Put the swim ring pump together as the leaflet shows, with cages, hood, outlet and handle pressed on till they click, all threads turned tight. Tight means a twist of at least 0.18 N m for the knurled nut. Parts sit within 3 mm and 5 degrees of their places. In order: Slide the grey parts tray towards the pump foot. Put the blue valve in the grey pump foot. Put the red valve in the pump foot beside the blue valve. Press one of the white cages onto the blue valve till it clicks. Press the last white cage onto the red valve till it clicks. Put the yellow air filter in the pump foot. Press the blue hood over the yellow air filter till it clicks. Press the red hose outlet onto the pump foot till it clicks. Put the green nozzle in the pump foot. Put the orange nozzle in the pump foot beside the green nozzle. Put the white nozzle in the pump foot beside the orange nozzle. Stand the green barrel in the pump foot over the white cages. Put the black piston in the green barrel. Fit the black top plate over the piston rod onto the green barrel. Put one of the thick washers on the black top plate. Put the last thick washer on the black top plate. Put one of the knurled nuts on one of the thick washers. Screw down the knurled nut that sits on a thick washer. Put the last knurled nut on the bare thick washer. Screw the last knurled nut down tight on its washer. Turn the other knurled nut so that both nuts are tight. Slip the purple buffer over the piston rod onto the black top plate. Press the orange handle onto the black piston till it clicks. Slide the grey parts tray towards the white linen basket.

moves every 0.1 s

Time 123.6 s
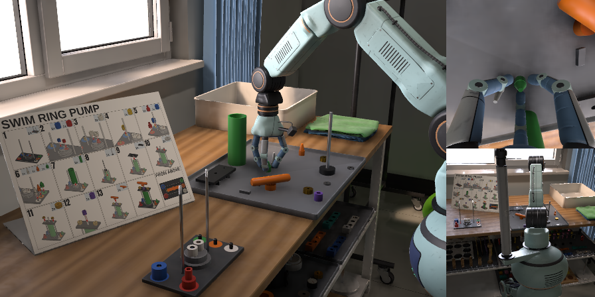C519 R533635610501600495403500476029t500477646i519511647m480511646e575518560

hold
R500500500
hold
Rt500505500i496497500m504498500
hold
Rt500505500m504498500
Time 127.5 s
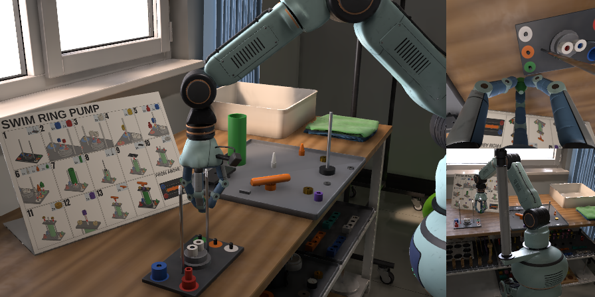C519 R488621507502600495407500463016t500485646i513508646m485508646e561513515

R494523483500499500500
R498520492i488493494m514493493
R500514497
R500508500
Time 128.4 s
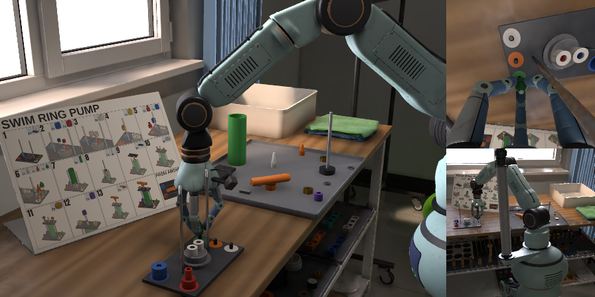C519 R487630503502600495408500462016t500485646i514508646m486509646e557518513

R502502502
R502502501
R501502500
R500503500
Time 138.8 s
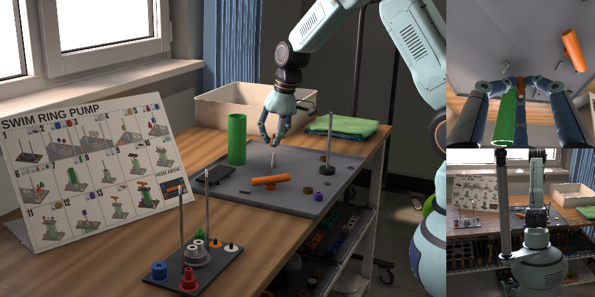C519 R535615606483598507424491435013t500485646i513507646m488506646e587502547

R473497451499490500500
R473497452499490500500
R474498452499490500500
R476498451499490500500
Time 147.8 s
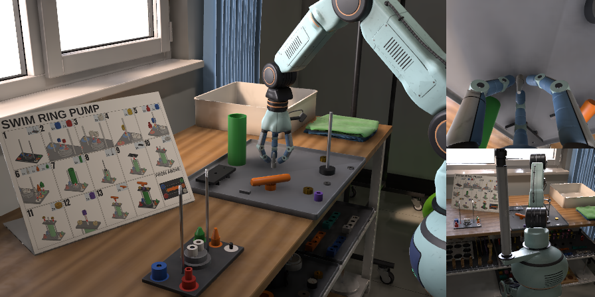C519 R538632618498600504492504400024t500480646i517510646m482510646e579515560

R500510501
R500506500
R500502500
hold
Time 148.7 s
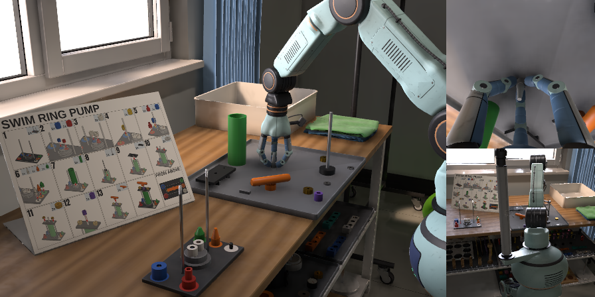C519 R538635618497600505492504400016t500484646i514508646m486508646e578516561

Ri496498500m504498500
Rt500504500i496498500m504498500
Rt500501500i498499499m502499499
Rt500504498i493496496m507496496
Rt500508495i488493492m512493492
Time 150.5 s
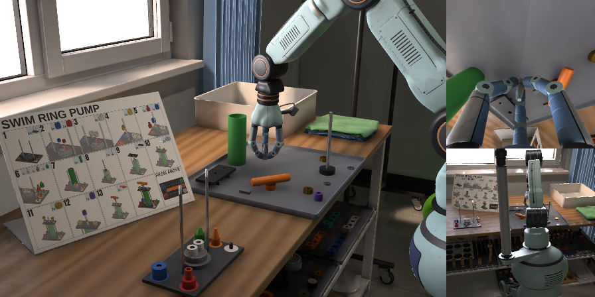C519 R530623601498600505495505400010t500487646i511506646m488507646e579507548

R479489450
R481490449500498500500
R483490448500497500500
R484491448499497500500
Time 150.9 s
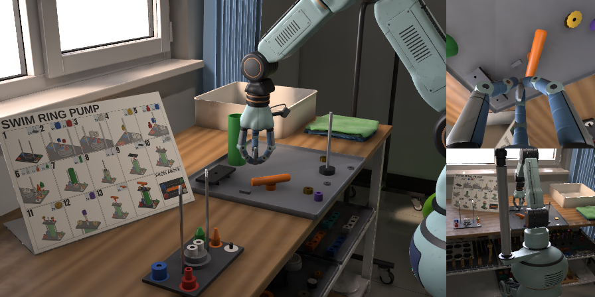C519 R521618576498600505499505400010t500487646i511506646m488507646e580502537

R486492448499497500500t500509495i488495494
R487492448
R488492447499498500500
R488494447499497500500
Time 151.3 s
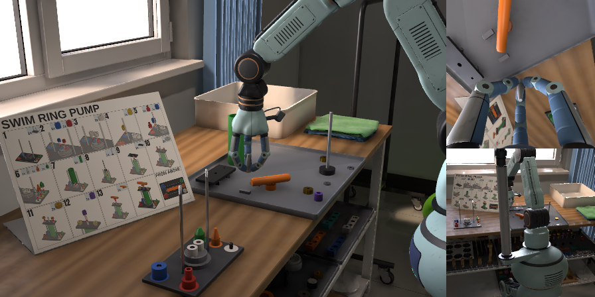C519 R515614553497600505503505400010t500487645i511506646m488507646e582499529

R489495446499497500500
R490498446499498500500
R491500447499498500500
R491503446499497500500
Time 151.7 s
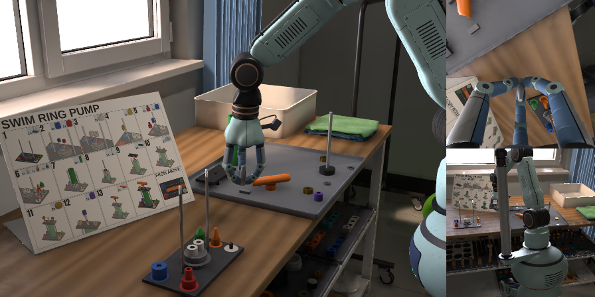C519 R511614529497600505506505400010t500487645i511506646m488507646e581498522

R492506446499497500500
R494510446499497500500
R494513448
R492515452499498500500
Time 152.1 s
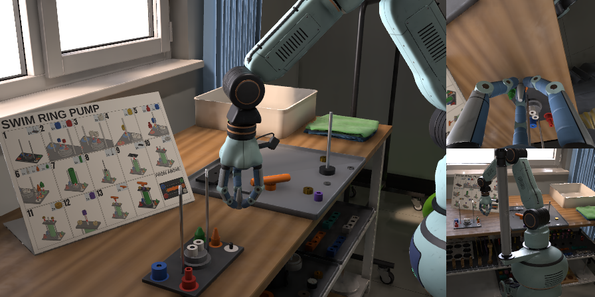C519 R508618506497600505510505401010t500487645i511506646m488507646e577500515

R490516458499498500500
R490519469499498500500
R492521481
R495518492
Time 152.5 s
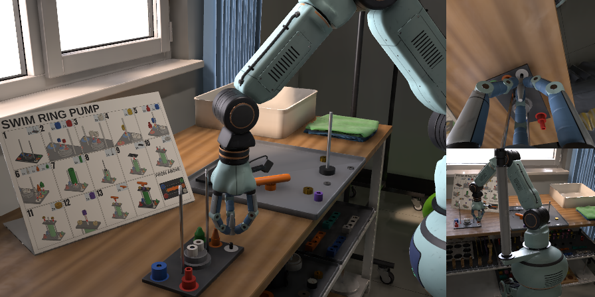C519 R504626494498600504512504401010t500487645i511507646m488507646e569506509

R498513498500499501500
R500508500
hold
hold
hold
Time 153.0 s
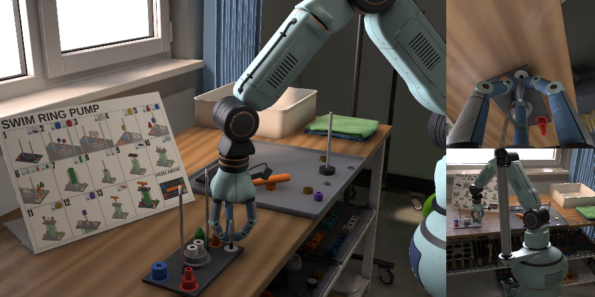C519 R504629494497600504513505401010t500487645i511507646m488507646e567507508

hold
R500501500
R500503500
R501504500
R501503501
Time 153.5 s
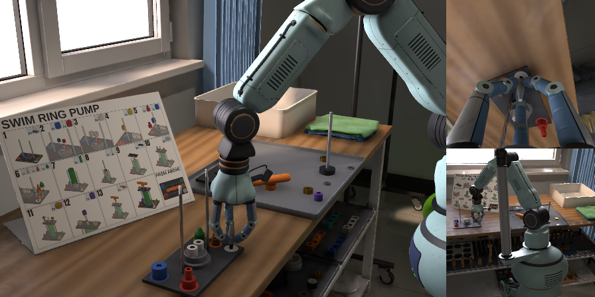C519 R504631494497600504513505401010t500487645i511507646m488507646e567508508

R500503500
R500504500
R500505500
R500505500
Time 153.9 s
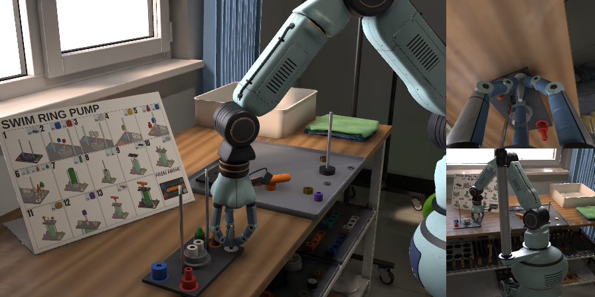C519 R504632494497600504513505401010t500487645i511507646m488507646e566508508

R500505500
R500505500
R500504500
hold
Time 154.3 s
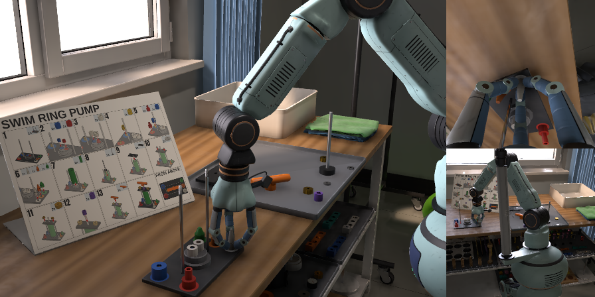C519 R504634494497600504513505401010t500487645i511506646m488507646e565509508

hold
Rt500506497i491496495m509495495
Rt500502499i497498498m503498498
Rt500499500i501501500m499501500
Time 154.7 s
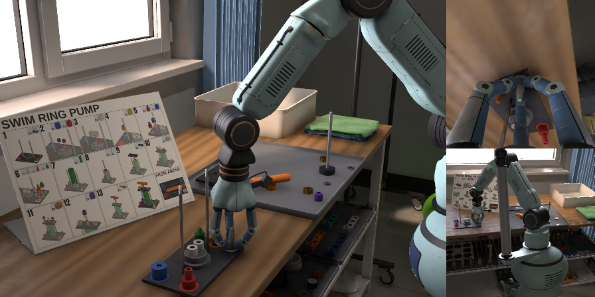C519 R504634494497600504513505401011t500486646i512507646m488507646e565509508

Rt500497500i503502500m497502500
Rt500496500i503502500m497502500
hold
Ri503502500m498501500
Rt500498501i502501501
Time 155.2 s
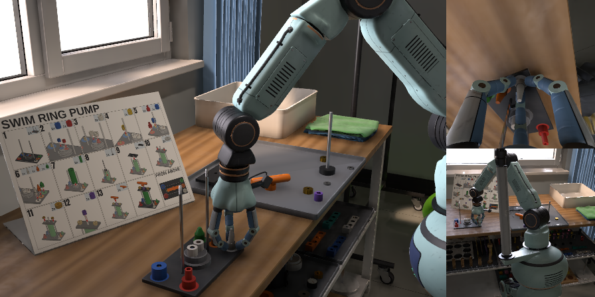C519 R504634494497600504513505401020t500482646i515509646m484509646e565509508

Ri502501501m498501501
hold
Rt500499500
Rt500499500
hold
R500499500
R500492500
R500486500
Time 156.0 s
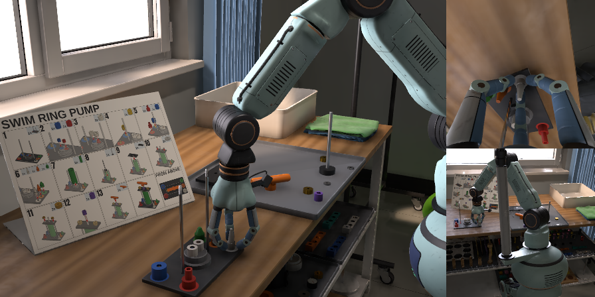C519 R504633494497600504513505401023t500480646i517510647m483510647e566509508

R500490500
hold
R500500500
hold
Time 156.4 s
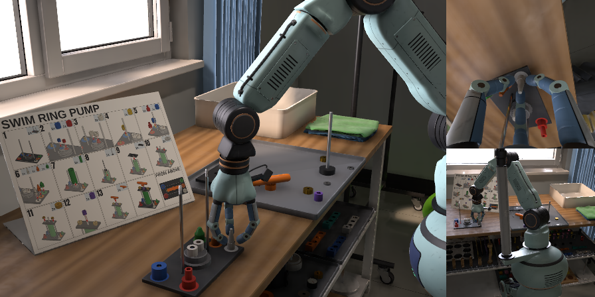C519 R504630494497600504513505401023t500480646i517510647m483510647e567508508

R500498500t500494500i506503500m495503500
R501491501500502500500t500482500i516509500m484509500
R505483503499504500500t500479500i519511500m481511500
R514476507499505500500
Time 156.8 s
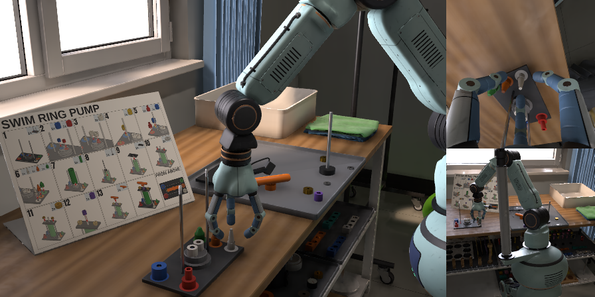C519 R506625495497600503509504401057t500462647i531518647m469518647e569505509

R523472513500506500500
R527473524500508500500
R526477534499509499500
R521481542499509499500
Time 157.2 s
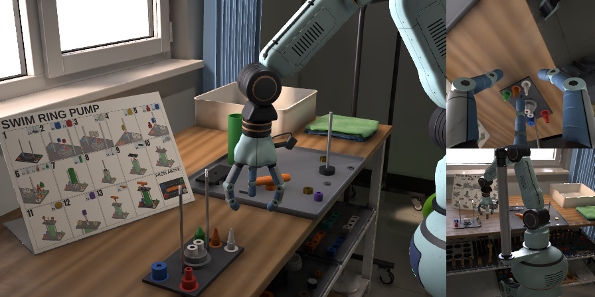C519 R517614507497600503497503400068t500458646i536521647m463521647e583496514

R516485546500508499500
R512487549500508499500
R509488551500509499500
R507489551500509500500
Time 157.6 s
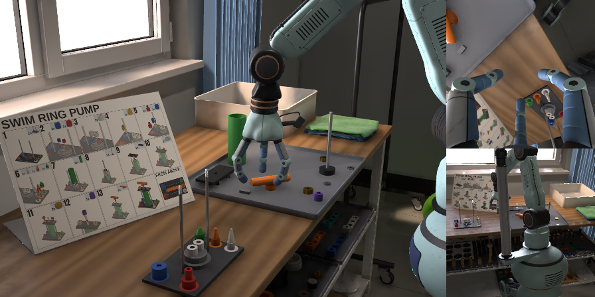C519 R522608528498600502484502401068t500458646i536521647m463521647e591493520

R505489551500509500500
R504489551500509499500
R504488552500509499500
R503488551500509500500
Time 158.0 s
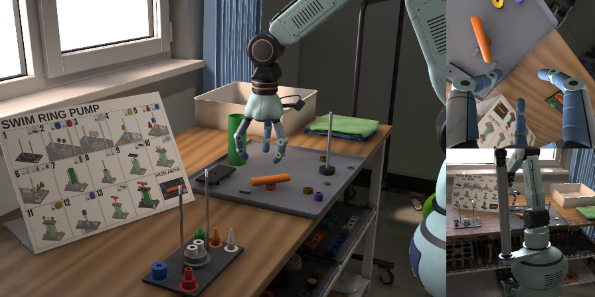C519 R524603551498600501471500404068t500458646i536521647m463521647e593492524

R502488551501509500500
R500487551501509499500
R499486551500509499500
R498486551500508500500
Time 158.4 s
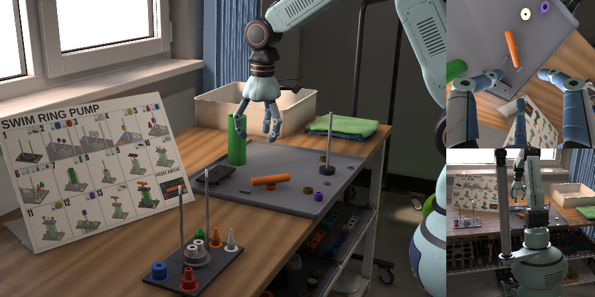C519 R524597573499600500459500409068t500458646i536521647m463521647e590495530

R496485551501508500500
R494484550501509500500
R493484550500509500500
R492486550500509500500
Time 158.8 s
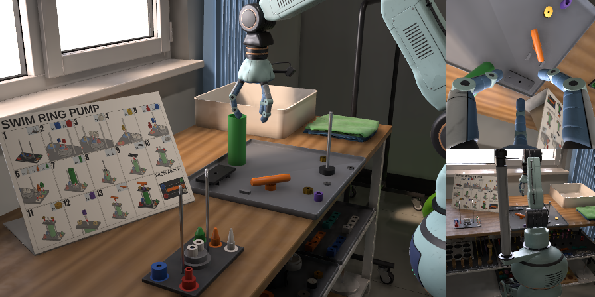C519 R521590595499600500447500415068t500458646i536521647m463521647e585500539

R490489550500509500500
R487494549500509499500
R485500549500509500500
R484508545500508500500
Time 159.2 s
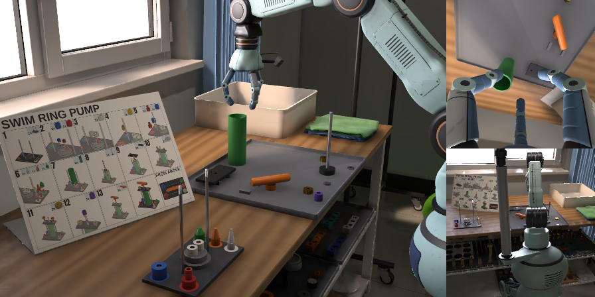C519 R516588617500600499436499423068t500458646i536521647m463521647e577511553

R484513538501507500500
R487518527501506500500
R491520518500505500500
R496517509
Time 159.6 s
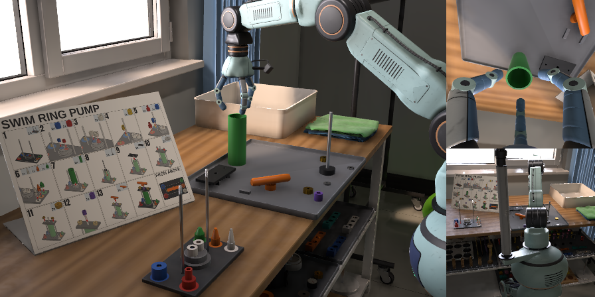C519 R511596627500600499430500429068t500458646i536521647m463521647e571526564

R499513503
R500507500
hold
hold
hold
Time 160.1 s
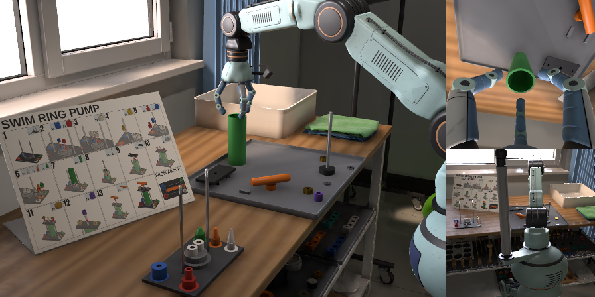C519 R511599628500600499430500429068t500458646i536521647m463521647e570527565

hold
R499508500
R499515500
R499516500
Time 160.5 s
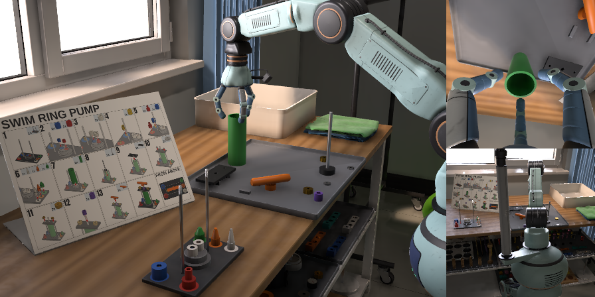C519 R511603628500600499430500429068t500458646i536521647m463521647e570528565

R500513500
R500507500
hold
hold
Rt500506500i495497500m506497500
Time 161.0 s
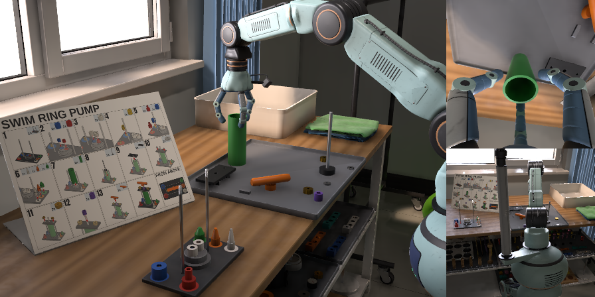C519 R511605628500600499430500429068t500458646i536521647m463521647e569528565

Rt500512500i489494500m511494500
Rt500512500m511494500
Rt500512500i489494500m511494500
Rt500503499i496497499m504498499
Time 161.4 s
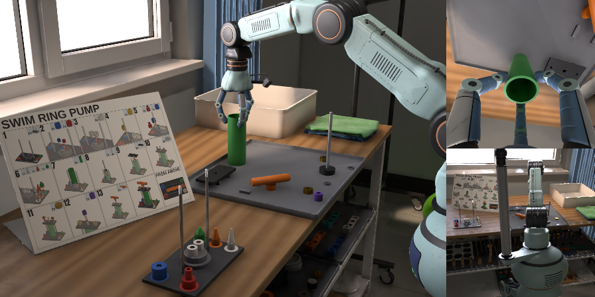C519 R511605628500600499430500429051t500467648i530518648m471517648e569528565

Rt500509497i488492495m511493495
Rt500515494i480487491m519488491
Rt500518493i478487490m521487490
Rm521488491
hold
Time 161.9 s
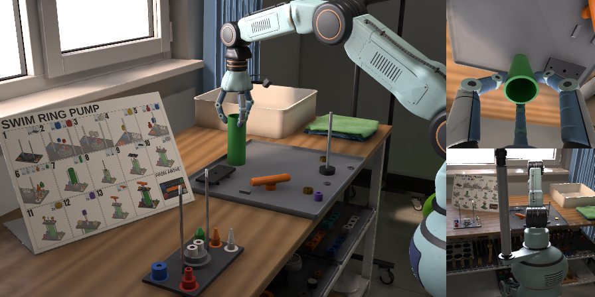C519 R511605628500600499430500429049t500468647i529517647m472516647e569528565

hold
R500491500i479486490
R501480499
R504470494500501500500
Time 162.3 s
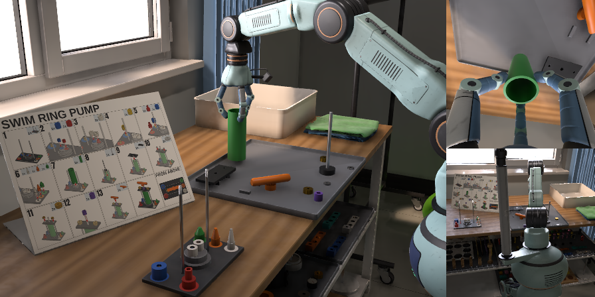C519 R511600627500600500430500429049t500468646i529517647m472516647e570527565

R507464488500502500500
R513461479
R517463469500502500500
R515468461
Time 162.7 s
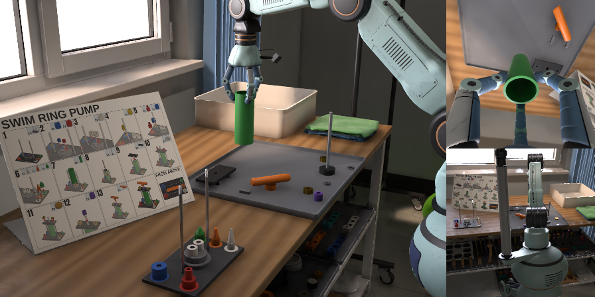C519 R517584617499600500428500431049t500468646i529517647m472516647e576514556

R510474456500502500500
R502480452
R494484450499502499500
R488487450499502499500
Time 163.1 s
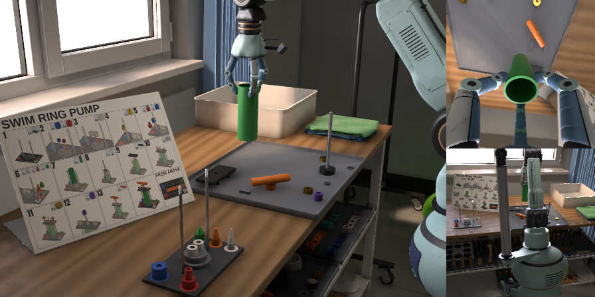C519 R517576596500600500426500433049t500468646i529517647m472516647e583502542

R485489451
R483491450499502500500
R481492450
R479493451500502500500
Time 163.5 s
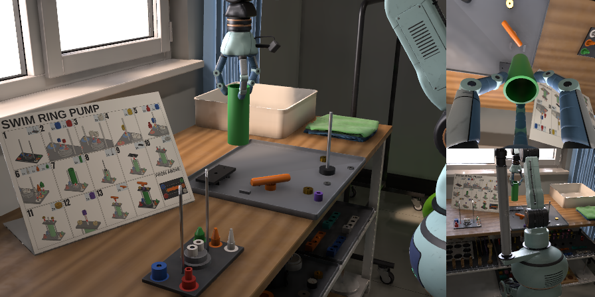C519 R509572574500600500424500435049t500468646i529517647m472516647e585498533

R479494453
R479494452499501500500
R479493452499502500500
R478494452499502500500
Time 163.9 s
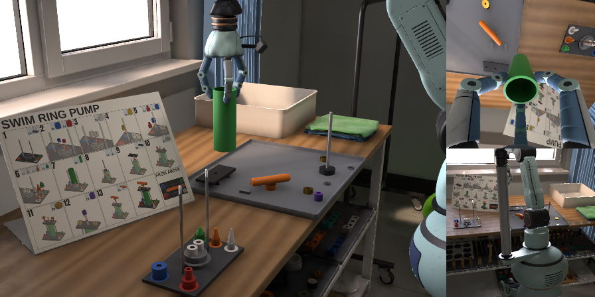C519 R500569553500600501422500437049t500468646i529517647m472516647e583498527

R478495452499502500500
R478495453
R478494452500502500500
R478495452
